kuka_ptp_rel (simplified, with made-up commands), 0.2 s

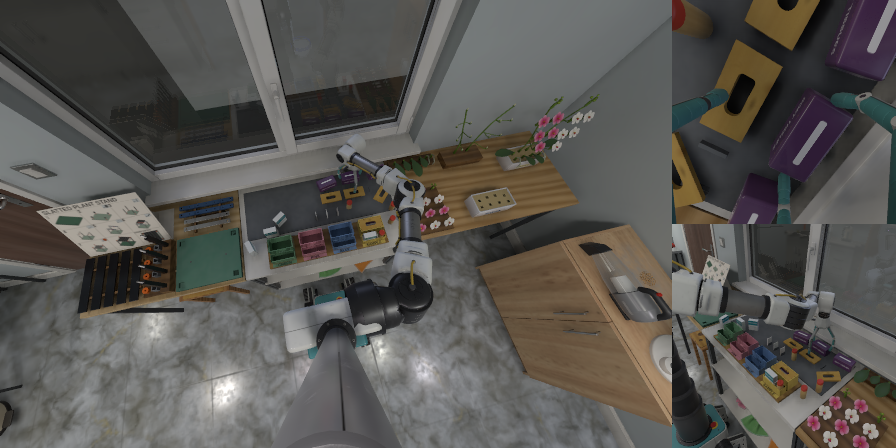R joints 71 29 -87 61 78 -76 33, 700 -258 819, 0 0 -100, 100 1 0, 126, tips 0 -76 200, 57 33 200, -58 34 200. Torso joints 431. Base. Camera 39 -20 1930, 35 -8 -93, -22 -97 0

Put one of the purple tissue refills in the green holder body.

GRIP(111.0)
